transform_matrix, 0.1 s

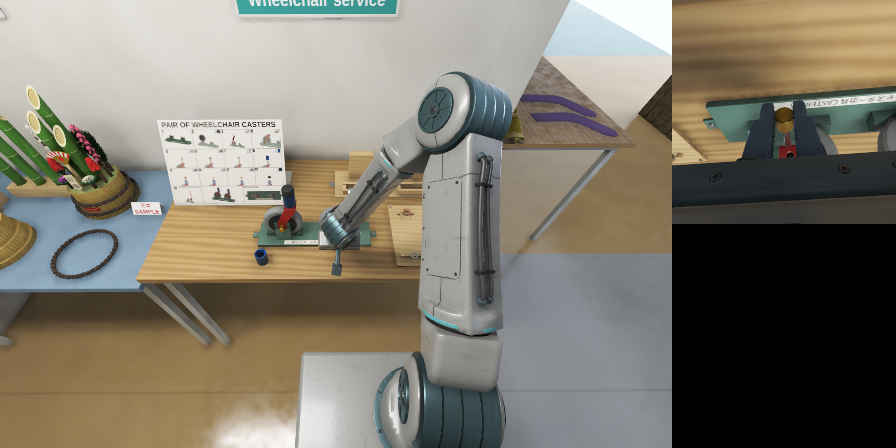R 501 141 69, 40 0 -91, 0 100 0, 16. Base. Head 0 51. Camera 0 150 798, 63 0 -78, 0 -100 0
matrix: -0.915 -0.002 0.404 0.501 -0.002 1.000 0.002 0.141 -0.404 0.001 -0.915 0.069; gripper: 0.016
base: 0.000 0.000 0.000
head: 0.000 0.890

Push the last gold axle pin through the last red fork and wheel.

matrix: -0.915 -0.002 0.404 0.508 -0.002 1.000 0.001 0.142 -0.404 0.000 -0.915 0.071; gripper: 0.000
